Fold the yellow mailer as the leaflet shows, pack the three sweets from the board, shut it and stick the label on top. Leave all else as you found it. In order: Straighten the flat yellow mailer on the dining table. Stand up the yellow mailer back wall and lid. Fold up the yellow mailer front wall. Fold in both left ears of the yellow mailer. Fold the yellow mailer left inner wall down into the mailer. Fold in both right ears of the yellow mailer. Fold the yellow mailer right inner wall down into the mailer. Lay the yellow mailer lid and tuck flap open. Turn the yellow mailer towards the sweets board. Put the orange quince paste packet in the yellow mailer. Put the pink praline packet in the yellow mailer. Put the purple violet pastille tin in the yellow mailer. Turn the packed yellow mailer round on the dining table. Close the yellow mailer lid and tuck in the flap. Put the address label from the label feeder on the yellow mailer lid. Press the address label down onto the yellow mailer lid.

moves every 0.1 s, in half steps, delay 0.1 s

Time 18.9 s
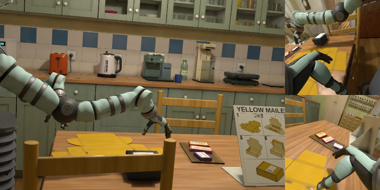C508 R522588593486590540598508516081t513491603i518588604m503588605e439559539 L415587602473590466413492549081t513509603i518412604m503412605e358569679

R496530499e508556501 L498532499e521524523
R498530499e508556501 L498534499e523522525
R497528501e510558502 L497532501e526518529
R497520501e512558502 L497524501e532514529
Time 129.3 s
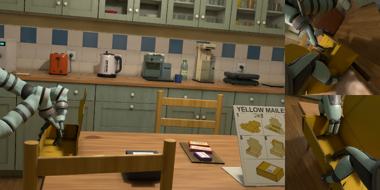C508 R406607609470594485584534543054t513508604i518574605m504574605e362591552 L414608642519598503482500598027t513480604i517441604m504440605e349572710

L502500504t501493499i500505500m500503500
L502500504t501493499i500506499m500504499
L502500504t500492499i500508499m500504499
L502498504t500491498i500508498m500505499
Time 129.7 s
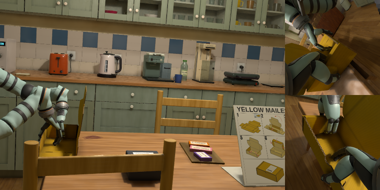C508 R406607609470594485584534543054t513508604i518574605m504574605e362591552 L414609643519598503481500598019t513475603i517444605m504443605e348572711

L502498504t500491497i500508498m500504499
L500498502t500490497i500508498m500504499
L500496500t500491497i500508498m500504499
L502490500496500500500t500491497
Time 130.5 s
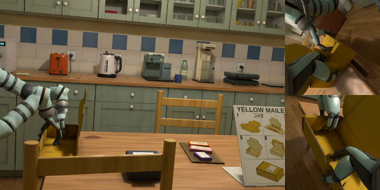C508 R406607609470594485584534543054t513507604i518573605m504574605e362591552 L414607645520598499481505598005t514468603i517451604m504450604e347572713

L500492498
Lt501482492i500513495m500507497
Lt501480491i500515494m501509496
Lt501479490i500516493
Lt501478490m501510496
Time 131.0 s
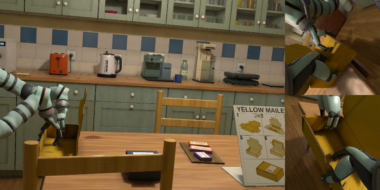C508 R406607609470594485584534543054t513507604i518573605m504574605e362591552 L414606645520598499481505598004t514468603i518452605m503451605e347572713

Lt501476488i497517492m500510495
Lt501475488
Lt501474487m500510495
Lt501473486i493517492
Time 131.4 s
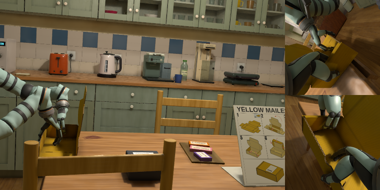C508 R406607609470594486584534543054t513507604i518573605m504574605e362591552 L414606645520598499481505598004t515469604i524453605m504452605e347572713

hold
L498498498502502502500
L502504498508500502500
L502510498512500502500m500511494
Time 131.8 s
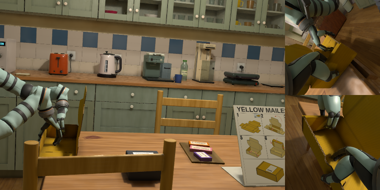C508 R406607609470594485584534543054t513507604i518573605m504574605e362591552 L414606645520598499482505598003t514468604i515453605m504452605e347572713

L502516498514500502500
L504522498514500502500
L504526500514498504500
L504530500512498504500t504472486i502517492m500508497e506510484
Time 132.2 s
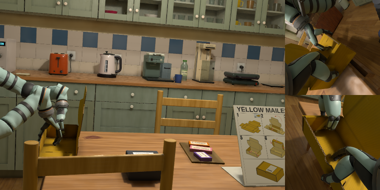C508 R406607609470594485584534543054t513508604i518574605m504575605e362591552 L413607644519598507482496598003t513469604i514454604m504453604e349570711

L504530502508500504500
hold
hold
hold
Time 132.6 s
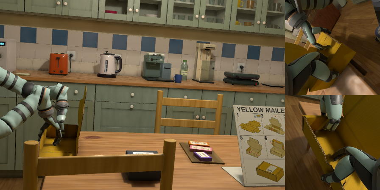C508 R406607609470594485584533543054t513508604i518574605m504575605e362591552 L414608644518598512481491598003t514470604i519455604m505454603e351570709

L500524504t503473487i498514493m499506498
L500522504500500502500t501481493i498509496m500504499
L502518504t501494498i500503499m500502500
L502516504498500502500t501501500i503500500m501500500
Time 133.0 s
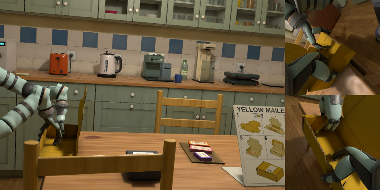C508 R406607609470594486584533543054t513508604i518574605m504575605e362591552 L414608644518598512481491598004t513470604i516454604m504454603e351570710

L502512504496500500500t501501500i502499500m500499500
L502502504494500500500i501501500m500500499
L500488504486500498500t500501500i501500500m500500499
L500482504478500495500t500502500i501499500m500499500
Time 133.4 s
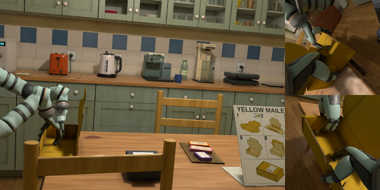C508 R406608609470594486584533543054t513507604i518573605m504574605e362591552 L414608645518598507482496598008t514472604i519452605m505452604e350571710

L498486502484500498500m500499499
Li500500499
hold
Lt499498500i498499500m499497501
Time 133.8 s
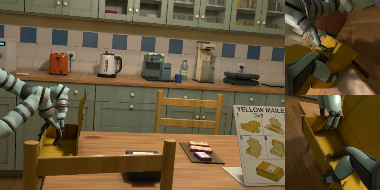C508 R406607609470594486584534543054t513507604i518573605m504574605e362591552 L414606645520598498482506598012t514474604i520449605m505449604e347573713

L500500500t500494499i498503500m499499501
Lt501484495i498510497m499503500
Lt503475489i498518493m500508497
Lt503477489m500508497
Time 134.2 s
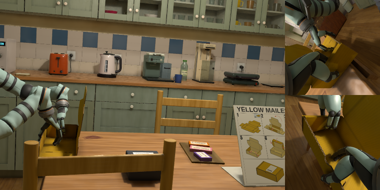C508 R406607609470594485584534543054t513507604i518573605m504574605e362591552 L414606645520598498482505598006t513468603i518451605m504449604e346573713

Lt503477488i499517492
Lt503475488i500518492m500508497
L502500498502500500500t503475487i500519491
L502502496504500500500
L504510496510500502500
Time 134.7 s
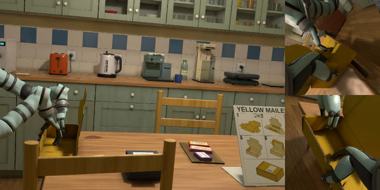C508 R406607609470594485584534543054t513507604i518573605m504575605e362591552 L413606645520598499482505598004t512467603i515452604m503451604e346573713

L502518496516500504500
L502526496518500504500
L504532496518500504500
L504532498512500504500
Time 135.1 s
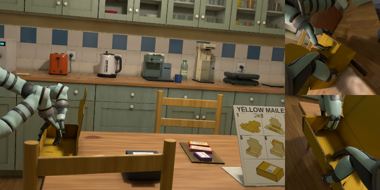C508 R406607609470594485584534543054t513508604i518574605m504576605e362591552 L414607644518598511482493598003t512469603i516453603m503453603e350570710

hold
L502526502504500502500
hold
hold
